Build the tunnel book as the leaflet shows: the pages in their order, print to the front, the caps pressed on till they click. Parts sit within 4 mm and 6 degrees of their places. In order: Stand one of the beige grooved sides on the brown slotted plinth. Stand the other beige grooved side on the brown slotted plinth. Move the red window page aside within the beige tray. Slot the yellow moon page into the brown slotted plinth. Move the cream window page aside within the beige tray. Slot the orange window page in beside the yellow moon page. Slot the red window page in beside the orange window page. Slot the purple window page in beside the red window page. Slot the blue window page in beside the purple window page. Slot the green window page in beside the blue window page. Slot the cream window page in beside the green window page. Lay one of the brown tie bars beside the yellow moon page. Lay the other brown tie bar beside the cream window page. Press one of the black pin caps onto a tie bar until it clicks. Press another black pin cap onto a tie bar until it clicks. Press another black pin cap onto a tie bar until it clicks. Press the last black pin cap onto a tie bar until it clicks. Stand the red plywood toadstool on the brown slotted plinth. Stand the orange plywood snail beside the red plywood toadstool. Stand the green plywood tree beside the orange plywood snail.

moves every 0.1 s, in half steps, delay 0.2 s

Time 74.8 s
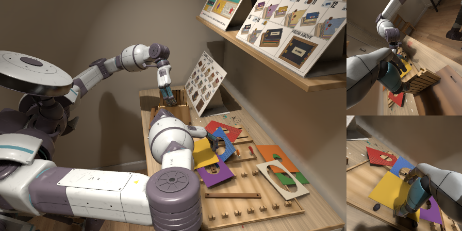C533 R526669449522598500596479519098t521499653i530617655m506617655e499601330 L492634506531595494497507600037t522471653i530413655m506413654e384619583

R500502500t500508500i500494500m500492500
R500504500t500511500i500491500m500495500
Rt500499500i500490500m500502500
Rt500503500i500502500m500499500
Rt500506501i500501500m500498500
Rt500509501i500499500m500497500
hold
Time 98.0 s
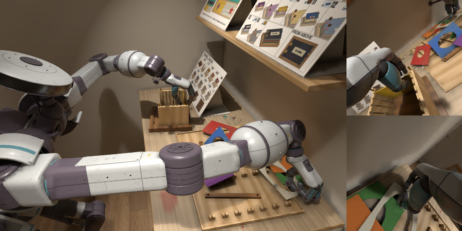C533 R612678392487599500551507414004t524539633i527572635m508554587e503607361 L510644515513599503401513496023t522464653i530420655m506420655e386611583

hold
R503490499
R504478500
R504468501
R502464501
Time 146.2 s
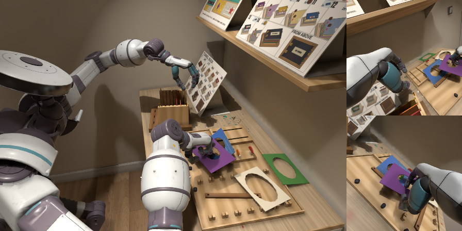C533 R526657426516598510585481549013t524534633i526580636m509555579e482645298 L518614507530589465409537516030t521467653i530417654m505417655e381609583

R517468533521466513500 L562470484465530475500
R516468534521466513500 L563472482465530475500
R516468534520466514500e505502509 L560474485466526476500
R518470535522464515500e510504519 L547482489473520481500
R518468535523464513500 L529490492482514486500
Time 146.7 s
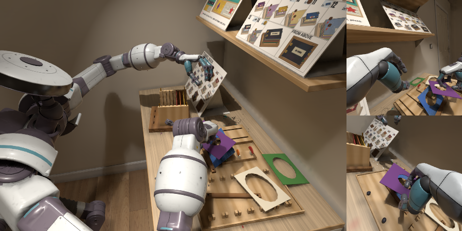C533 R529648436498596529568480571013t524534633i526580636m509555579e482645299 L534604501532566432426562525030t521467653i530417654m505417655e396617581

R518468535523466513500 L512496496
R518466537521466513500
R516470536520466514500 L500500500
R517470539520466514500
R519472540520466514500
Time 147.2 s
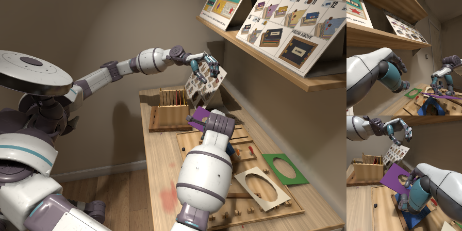C533 R533638447474587542544472585013t524534633i526580636m509555579e488649311 L538602500532558425431568524030t521467653i530417654m505417655e401622579

R519470540520466514500
R517470539519466512500
R517470539519466512500
R516470541518466514500
R516470541518466514500
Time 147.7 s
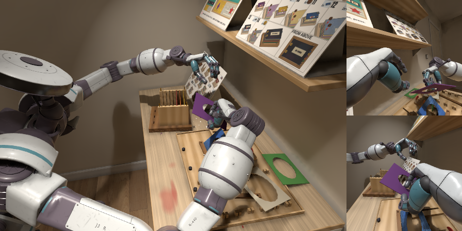C533 R537630457450574544520460589013t524534633i526580636m509555579e495652335 L538602499532558425431568524030t521467653i530417654m505417655e401622579

R515470543518466514500
R514472540516468513500
R512476535513472510500
R509482525509480506500
R504492512503490503500
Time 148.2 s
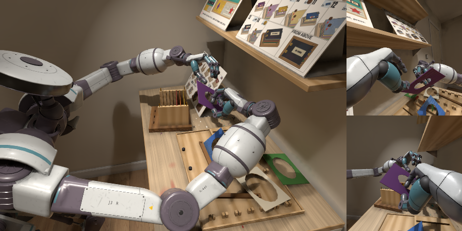C533 R540621468429560538498446584013t524534633i526580636m509555579e499647363 L538602500532558425431568524030t521467653i530417654m505417655e401622579

hold
R501500498t499502499i501494497m500501499
Rt499500500i501496498m500501501
Rm500500502
Rm500499504
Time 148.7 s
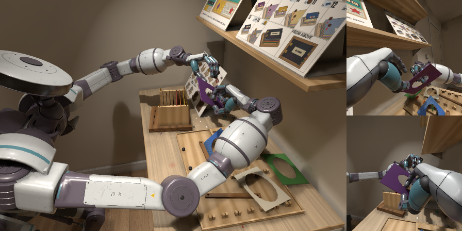C533 R540620469427558535496444583013t524534633i526579635m509556579e499644368 L538602499532558425431568524030t521467653i530417654m505417655e401622579

Rt500501499
hold
hold
hold
L502510490499498502500
L504522478500496504500
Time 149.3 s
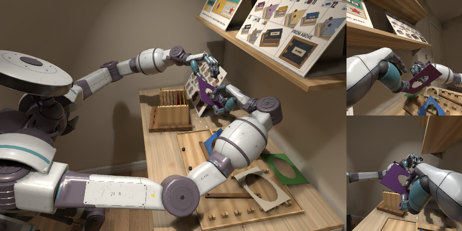C533 R540620469427558535496445583013t524534633i526579635m509555583e499644368 L538602499532558425431568524030t521467653i530417654m505417655e401622579

L507526472501496503500
L508522473499496502500
L510520476
L508516480500500500500
L504510489
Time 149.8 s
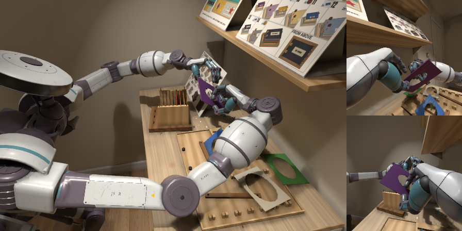C533 R540620469427558535496445583013t524534633i526579635m509555583e499644368 L540608494532559426429567522030t521467653i530417654m505417655e403623578

hold
hold
Lt500498500i500501500m500502500
Lt500495500i500504500m500506500
hold
Lt500496500i500505500m500506500
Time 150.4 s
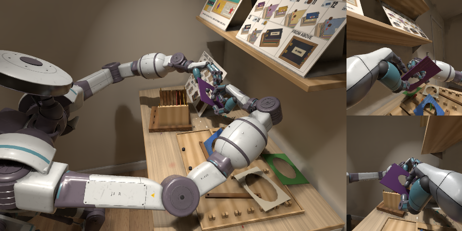C533 R540620469427558535496445583013t524534633i526579635m509555583e499644368 L541609492532559426429567522026t521466653i530418654m506419655e403623578

Lt500496500i500505500m500506500
Lt500496500i500505500m500506500
Lt500496500i500505500m500506500
Lt500496500i500505500m500506500
Lt500496500i500505500m500506500
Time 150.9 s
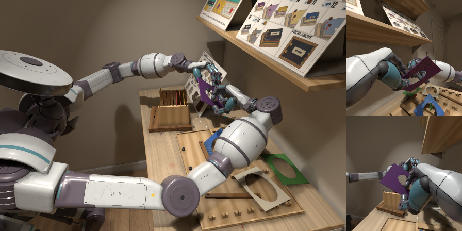C533 R540620469427558535496445583013t524534633i526579635m509555583e499644368 L541609492532559426429567522011t521459653i530426655m506428655e403623578

Lt500496500i500505500m500505499
Lt500496500i500505500
Lt500496500i500505500
Lt500498499i500501499
Lt500494498i500504498m501503499
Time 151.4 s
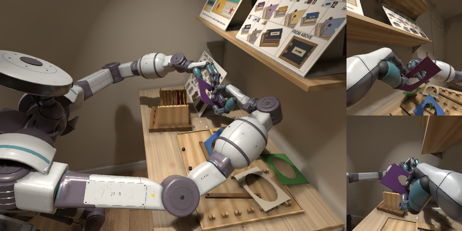C533 R540620469427558535496445583013t524534633i526579635m509555583e499644368 L541609492532559426429567522000t522454653i530433655m505434655e403623578

Lt501489496i500506497m501505498
Lt501487495i499507497m501506497
Lt501487496
Li499507497
Li500507498
Ri500497499m500500501
Ri500499500
Rt500499500i500501500m500500499
Rm500500499
Rt500498500i500502500
Rt500498500
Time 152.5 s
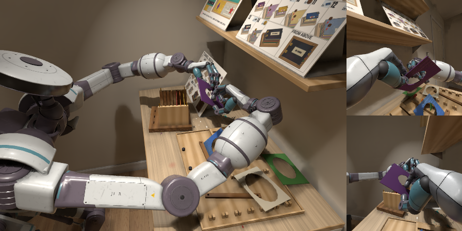C533 R540620469427558535496444583013t524533633i526579635m509555583e499644368 L541609492532559426429567522000t522453653i530435654m506435654e404623578

Rt500497500i499503500
Rt500494500i499508499m500500505
Rt500494500i499509499m500500507
Rt500497500i499506500m500500507
Rm500500505
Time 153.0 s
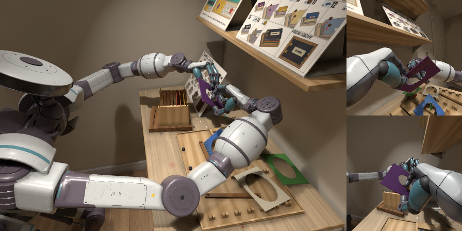C533 R540620469427558535496445583022t524528633i525586635m509554585e499644368 L541609492532559426429567522000t522453653i530434654m506435654e403623578

Rm500500504
R503498499
R519486490
R533474483499500497500t501499500i500502500e510454506 L497500501502498501500
R532484485498504484500 L484498513509494504500
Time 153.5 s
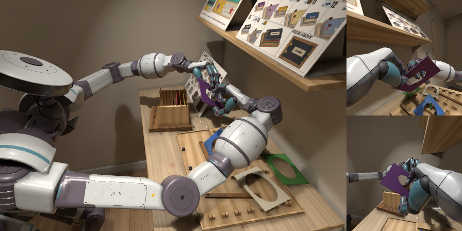C533 R541620469427558535496445583026t524526633i525590635m509554593e500642369 L541609492532559426429567522000t522453653i530434654m506435654e403623578

R518504488495506470500t500499500i500501500 L466494525518488509500
R498526493493510457500 L448492540527482513500e441452518
R486540499492512450500 L437492550533478515500
R480552501492512445500 L432494557538474519500
R480556503492514443500e491524425 L428492562541472521500
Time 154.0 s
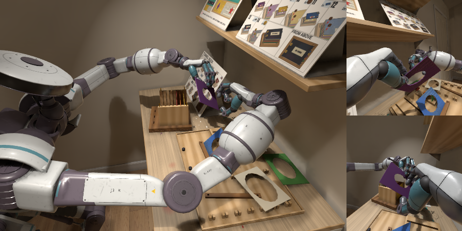C533 R546622466446576536487450586027t524525633i525591635m509554593e501639361 L533609499535572440422558524000t522453653i530434654m506435654e391614582

R480560503492514443500e488524422 L426494563543472521500
R478560502493514441500e486524426 L426492563543472521500
R477562504493514441500 L427494564543472521500
R477562504492514443500 L428496562543472521500
R477564504490512442500 L432498559542472523500
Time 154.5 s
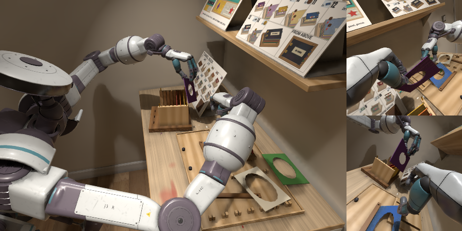C533 R543638466498595532476468592027t524525633i525591635m509554593e498645341 L513609518531593480408534518000t522453653i530434654m506435654e375606584

R479564505490512442500 L437500555539474522500
R479566505492514443500 L451504543532480517500
R478564506492512443500 L466510527523488513500
R481554505493510452500 L481510514513494510500
R486540503496508466500
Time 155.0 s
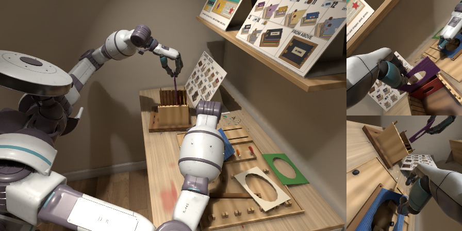C533 R540655467550584521477489597027t524525633i525591635m509554593e493652329 L496609534516597516401516503000t522453653i530434654m506435654e372605584

R493522502498504482500
hold
R500502500
hold
hold
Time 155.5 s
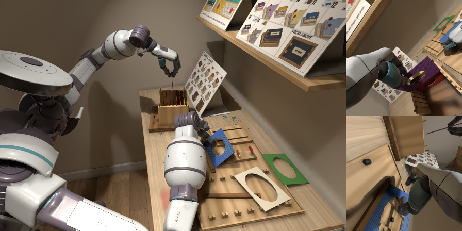C533 R539662468568571516480497598027t524525633i525591635m509554593e491656328 L494610535513597521401513502000t522453653i530434654m506435654e373605584

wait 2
L500502500
L502506501499502502500
L502510501497504503500
L501510503497504503500
L501510503497504503500
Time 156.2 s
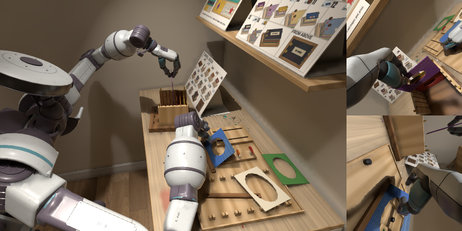C533 R539662468568572516480497598027t524525633i525591635m509554593e491656328 L494611535512597520401512503000t522453653i530434654m506435654e373605584

L500510500
L500510500
L500508500
L500508500
L500506500
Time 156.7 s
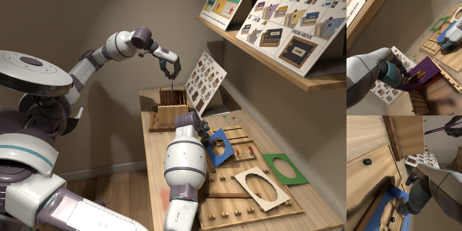C533 R539662468568572516480497598027t524525633i525591635m509554593e491656328 L494614535511598518401510505000t522453653i530434654m506435654e372606584

L500506500502500501500t502488496m500505498
L499506497504500500500
L500508494506500500500
L500510494506500500500
L501510496
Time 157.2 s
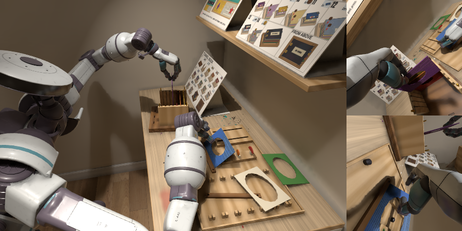C533 R539662468568572516480497598027t524525633i525591635m509554593e491656328 L494616535511597520401510505000t522453653i530434654m506435654e372606584

L500510500
L499508502
hold
hold
hold
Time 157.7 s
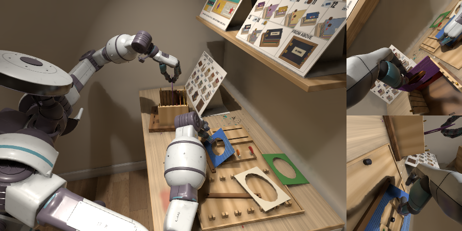C533 R539662468568572516480497598027t524525633i525591635m509554593e491656328 L494618534511597522401510505000t522453653i530434654m506435654e372606584

L501512498
L501528498
L500540500500502500500
L498546499
L497550501
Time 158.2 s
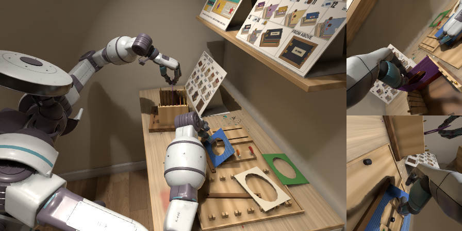C533 R539662468568572516480497598027t524525633i525591635m509554593e491656328 L495623534511597522401510506000t522453653i530434654m506435654e371608584

L500552500
L500544500
L500534500
L499526502
L498522499t501491497i500505498m500503499
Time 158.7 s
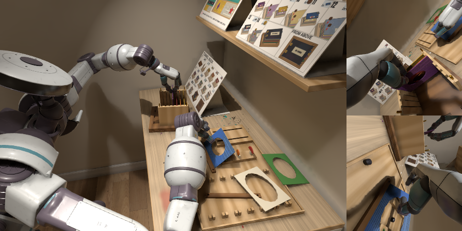C533 R539662468568572516480497598027t524525633i525591635m509554593e491656328 L495636534511597522401510506000t522453653i530434654m506435654e368610584

L498512499t500497499i500502499m500501499
Lt500501500i500499500m500499500
L500500500
Lt500501500i500499500m500499500
Lt500501500i500499500
Lt500503500i500497500m500497500
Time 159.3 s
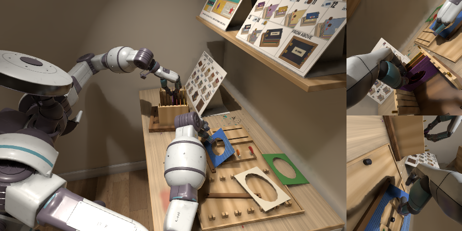C533 R539662468568572516480497598027t524525633i525591635m509554593e491656328 L494639534511597522401510506001t522454653i530432654m506434655e367611584

hold
Li500497500m500497500
Li500498500m500496500
Lt500499500i500498500
hold
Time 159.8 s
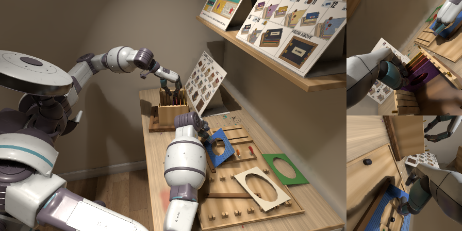C533 R539662468568572516480497598027t524525633i525591635m509554593e491656328 L494639534511597522401510506007t522457653i530429654m506430654e367611584

hold
hold
R504502501499500497500
R507504503
R510506502
R510506502
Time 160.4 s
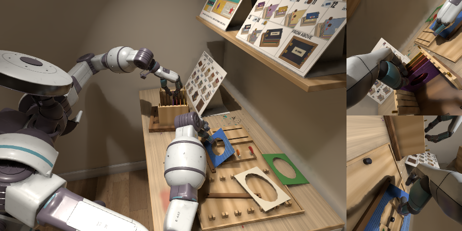C533 R539662468569571516480497598027t524525633i525591635m509554593e491656328 L494639534511597522401510506008t522456653i530428654m506427655e367611584

R510506502499500497500
R509506504
R509504504
R509506504
R508506501
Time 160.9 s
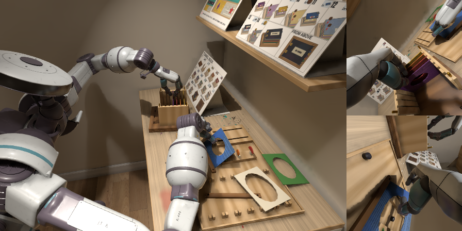C533 R542664469569570515480498598027t524525633i525591635m509554593e492657329 L494639534511597522401510506008t522456653i530428654m506427655e367611584

R508508501
R507508503
R507508503
R508506501499500497500e502496501
R506506500e503494499
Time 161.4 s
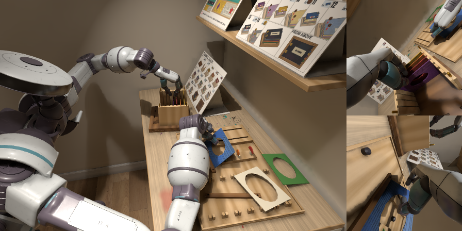C533 R544666469569570515480498598027t524525633i525591635m509554593e491657330 L494639534511597522401510506008t522456653i530428654m506427655e367611584

R504504501500500500500
hold
R500500500
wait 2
Rt500503500i500497500
Rt500505500i500495500
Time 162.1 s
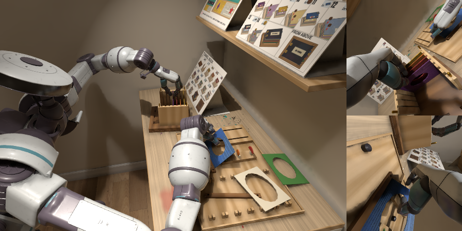C533 R545667469570570515480499598027t524525633i525591635m509554593e492657330 L494639534511597522401510506008t522456653i530428654m506427655e367611584

Rt500505500
Rt500504500i500495500
Ri501495500
Rt500502500i501495500
Rt500502500i501495500
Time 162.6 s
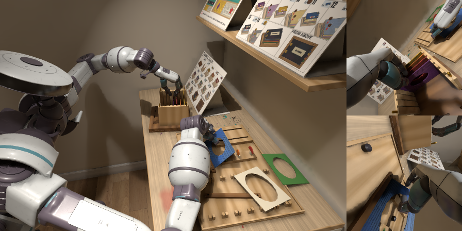C533 R545667469570570515480499598018t524531633i525584635m509554593e492657330 L494639534511597522401510506008t522456653i530428654m506427655e367611584

Rt500501500i500498500
Rt500500499i500498499
Rt500502498i500497498m500500497
Rt501504498i501495497m500499496
Ri501495498
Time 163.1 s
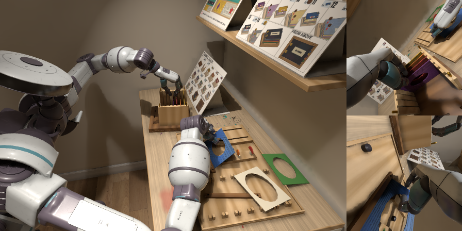C533 R545667469570570515480499598017t524531633i526582635m509554592e492657330 L494639534511597522401510506008t522456653i530428654m506427655e367611584

Rt500505499i501493498m500500496
Rm500500496
Rm500500496
Rt499505498m500500496
hold
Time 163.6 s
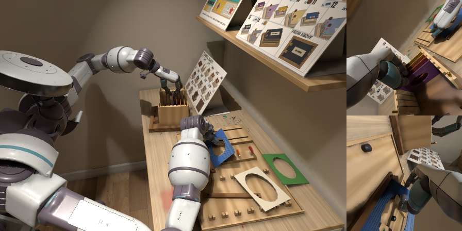C533 R545667469570570515480499598015t525532634i526582636m509554585e492657330 L494639534511597522401510506008t522456653i530428654m506427655e367611584

Rm500500496
hold
R498496499m500501497 L500490500
R490488498 L500468500e506488500
R486478497e501492498 L506446496496498499500t500504500i500497500m500497500e515482500
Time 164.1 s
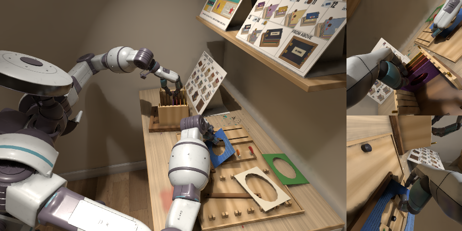C533 R545666469570570515480499598015t525532634i526582636m509554580e492657330 L494638534511597522401510506008t522456653i530428654m506427655e367611584

R490466498e507486503 L514428491492492499500t500507500i500493500m500493500
R494460500 L530422484481484499500t500510500i500490500m500490500
R499450502 L552424471467474496500
R495452513498494495500 L567432462459466495500
R488452532494486483500 L572432460455464493500e572472487
